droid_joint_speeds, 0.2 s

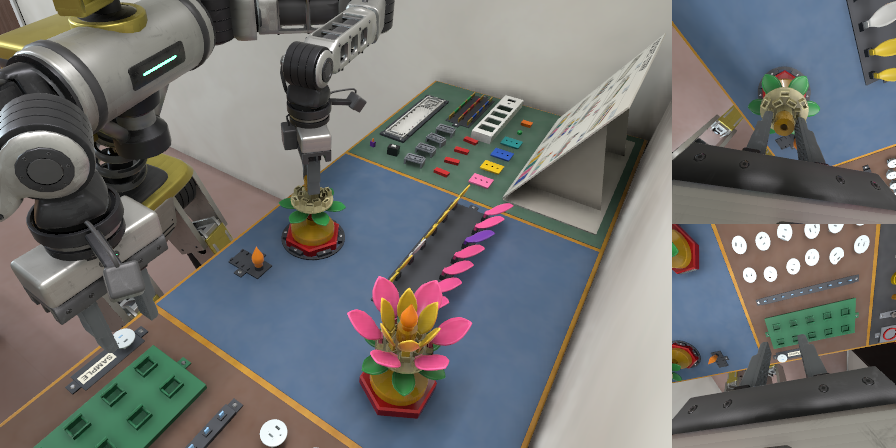R joints 108 84 -86 129 -75 106 59, 300 -330 237, 0 0 -100, -21 -98 0, 38. L joints 90 35 -90 128 -90 90 -50, 309 88 137, 0 0 -100, 59 -80 0, 32. Torso joints 396. Base. Camera 607 -522 633, -28 69 -66, 92 39 1

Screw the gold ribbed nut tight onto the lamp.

[0.00, 0.00, 0.00, 0.00, 0.00, 0.00, 0.00, 0.65, -0.01, 0.00, 0.02, -0.01, 0.00, 0.01, 2.08, 0.71, -0.001, 0.000, 0.000, 0.00]
